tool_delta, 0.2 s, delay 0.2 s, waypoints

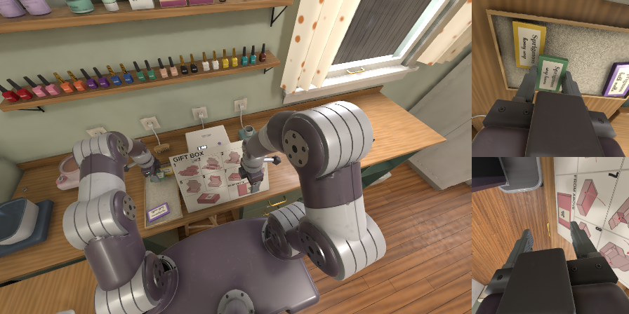R 57 612 312, 0 100 -1, -38 1 93, 70. L -403 751 418, -1 100 0, 25 0 -97, 46. Base. Camera 814, 0 81 58, 100 0 0

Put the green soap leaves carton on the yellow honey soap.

R500500500500501500501 L528458509501501496492 B500500500
